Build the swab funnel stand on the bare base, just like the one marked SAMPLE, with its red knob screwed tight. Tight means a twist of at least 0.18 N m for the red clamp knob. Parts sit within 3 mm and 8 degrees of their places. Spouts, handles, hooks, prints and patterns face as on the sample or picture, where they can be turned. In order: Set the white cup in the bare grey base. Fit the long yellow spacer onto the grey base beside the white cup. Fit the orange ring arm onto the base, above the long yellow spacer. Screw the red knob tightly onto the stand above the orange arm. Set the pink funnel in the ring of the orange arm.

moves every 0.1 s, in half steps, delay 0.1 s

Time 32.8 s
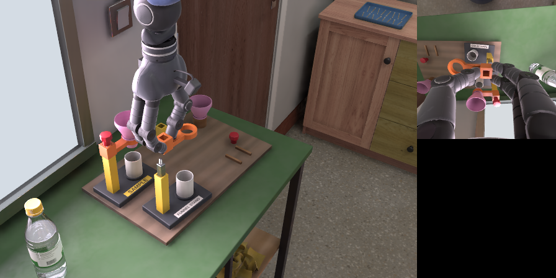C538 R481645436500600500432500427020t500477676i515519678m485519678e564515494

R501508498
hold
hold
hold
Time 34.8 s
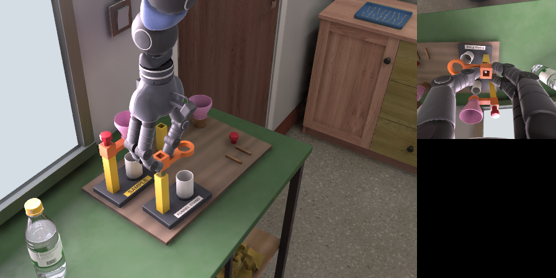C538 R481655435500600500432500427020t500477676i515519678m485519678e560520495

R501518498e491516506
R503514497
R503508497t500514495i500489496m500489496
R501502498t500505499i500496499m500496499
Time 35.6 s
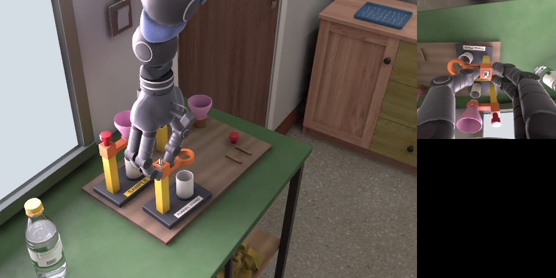C538 R481659435500600500432500427025t500475676i515522678m485522678e558522495

hold
Rt500497500
hold
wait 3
R501484498t500501500
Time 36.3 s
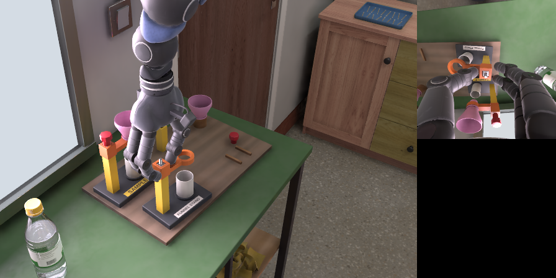C538 R481659435500600500432500427032t500471676i515525678m485525678e558522495

R504468499500498500500t500503500
R507450502500492500500i500497499m500498499
R510440508500486500500i500500499m500500499
R515448517500476500500i500501500m500501500
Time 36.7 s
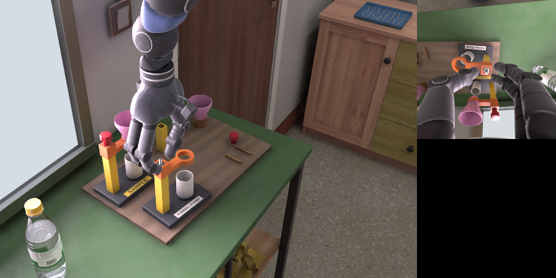C538 R482650436499600500436499423028t500474676i515524678m485524677e563517496

R519462524500468500500i500501501m500501501
R520476528502464500500
R522484529502464500500
R523490531501464498500
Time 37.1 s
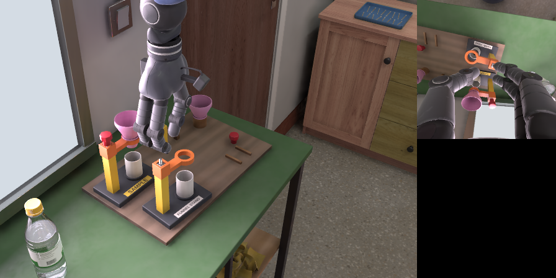C538 R485645441499600499456499410029t500474676i515525678m485525678e572515499

R523494531502464500500
R523498531502464500500
R522500529500464500500e527516524
R524504529500464500500e527518524
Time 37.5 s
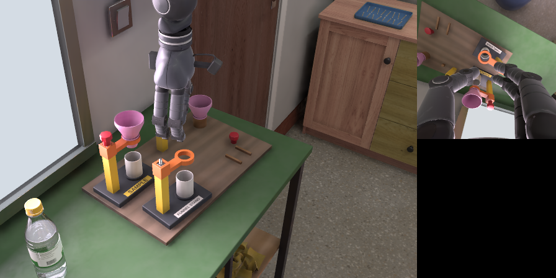C538 R491644450500600499486499401029t500474676i515525679m485525678e579517503

R523504531502464500500e526514520
R522506529502464500500
R524506529502464500500
R524508529502464500500
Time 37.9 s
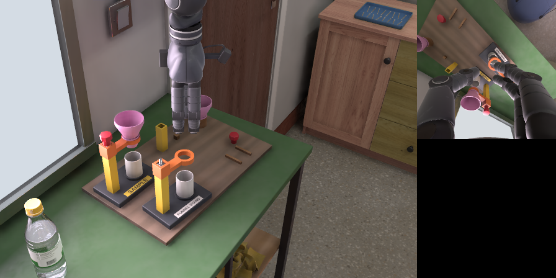C538 R495646457500600499514499401029t500474676i515525679m485525678e585519507

R522510529502464500500
R522510529500464502500
R522510529500464502500
R522510527502464500500
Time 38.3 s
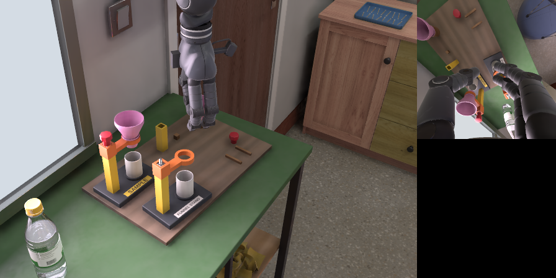C538 R500649464499600499541499409029t500474676i515525679m485525678e592523511

R522512527502464500500
R520512528502464500500
R520514528502464500500
R520514528502464500500
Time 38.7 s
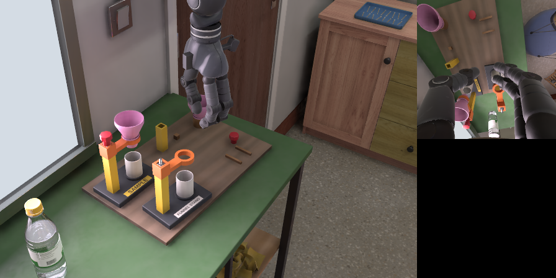C538 R504652470500600499562499422029t500474676i515525679m485525678e597525514

R522514527502464500500
R522514527500464500500
R521516526500464500500
R521516526502464500500
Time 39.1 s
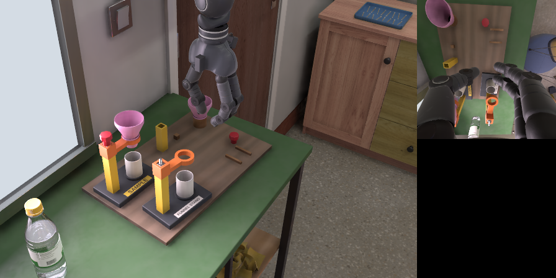C538 R508656476500600499582499442029t500474676i515525679m485525678e602529517

R522516527502464501500
R519516526502464501500
R519518526502464500500
R519518526502464500500
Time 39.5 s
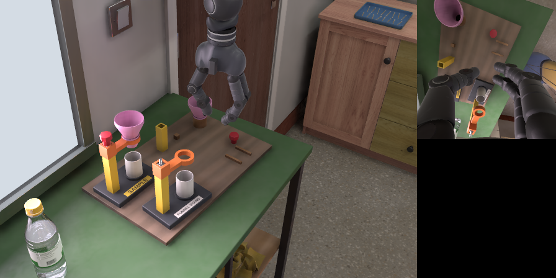C538 R512661483500600499594500467029t500474676i515525679m485525678e607531519

R519518524500464500500
R521518524500464500500
R521520524502464500500
R519522524502464500500
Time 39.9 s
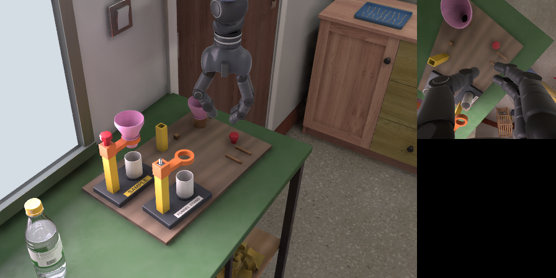C538 R517666489500600499600500498029t500474676i515525679m485525678e611534521

R517522525502464500500
R519524524500464500500
R521526524500464500500
R521534526502470501500
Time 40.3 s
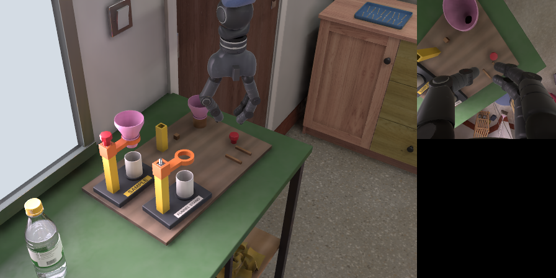C538 R520672494500600499597500523029t500474676i515525679m485525678e614536522

R519542524502476501500
R512538513500486500500
R505528505
R502514500
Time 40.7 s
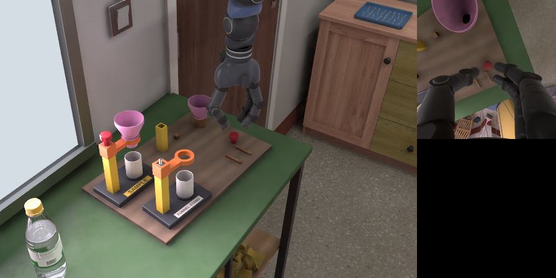C538 R523680499500600499593500537029t500474676i515525679m485525678e614540524

R501502498
hold
hold
R501504498
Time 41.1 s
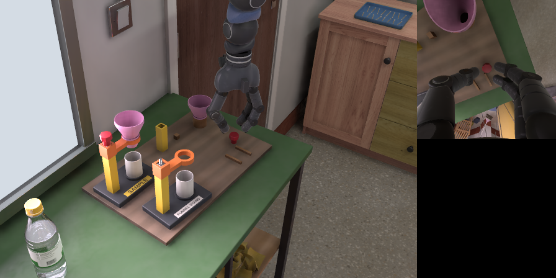C538 R523682499500600499593500537029t500474676i515525679m485525678e614540524

R501512496
R501520496500502500500
R501526496
R501524496
